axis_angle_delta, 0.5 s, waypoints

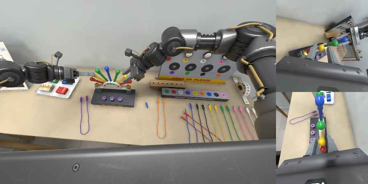R 504 51 190, 8 68 -73, 99 1 12, 34. L 522 229 201, 34 -82 -47, -57 -58 58, 34. Base. Camera 120 -3 639, 54 -2 -84, -4 -100 0

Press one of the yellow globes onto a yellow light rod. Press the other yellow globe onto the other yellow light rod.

right position: -0.3 -2.1 2.2; rotation: 0.36 -0.85 -0.38 0.1
left position: 0.3 5.5 7.8; rotation: 0.24 -0.90 -0.37 0.1; gripper: 5.7
base: 0.0 0.0 0.0
